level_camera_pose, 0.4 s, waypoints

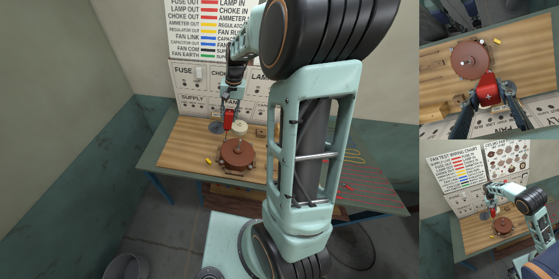R 93 461 512, 1 100 0, -99 1 17, 41. Base. Camera 722, 0 78 63, 100 0 0
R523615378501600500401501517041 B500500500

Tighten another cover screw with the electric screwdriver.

R523617378501600500401501517031
